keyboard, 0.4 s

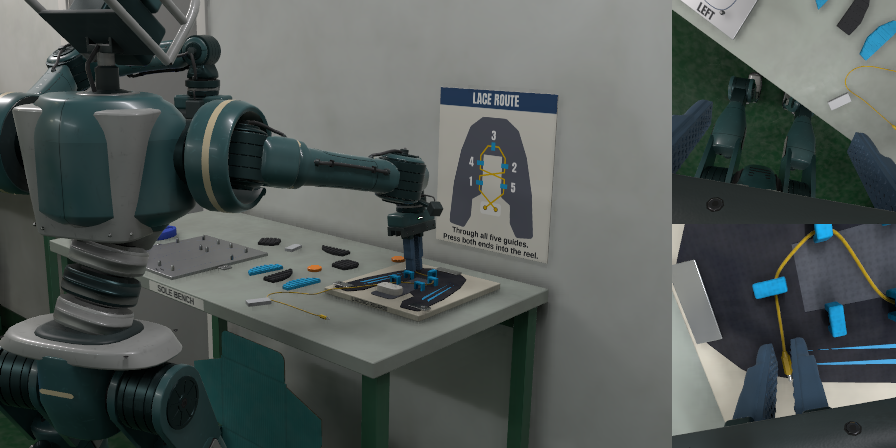R 173 509 1728, 8 99 -7, -69 0 -72, 13. L -267 256 1666, 0 100 0, 94 0 -35, 110. Base. Camera 544, 0 23 97, 100 0 0

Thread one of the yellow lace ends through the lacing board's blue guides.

R> d1 f2 s1 e1
